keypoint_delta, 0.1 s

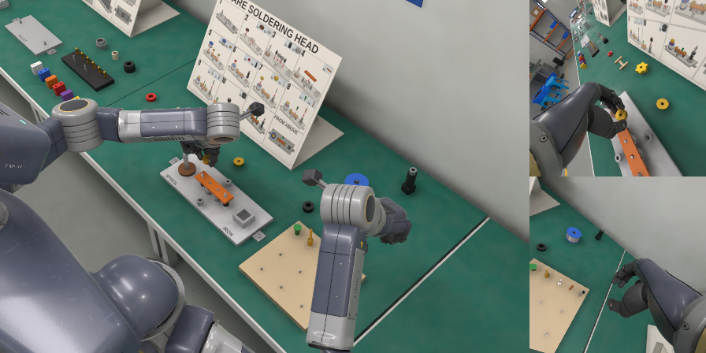R 194 905 653, 0 100 0, 74 0 67, 30, tips 15 24 124, 24 69 125, 6 69 125, -10 40 66, -22 39 59. L -139 1021 976, 0 100 1, 58 1 -81, 18, tips 15 -30 124, 25 -63 125, 6 -62 125, -10 -43 56, -22 -42 51. Base. Camera 1097, 0 74 67, 100 0 0

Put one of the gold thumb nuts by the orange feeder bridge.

R500500500496500497503500503t499500500i500501500m500501500r500500500l500500500 L494496487494499514503499483t502486496i498508497m500505498r500500499l501501500 B500500500
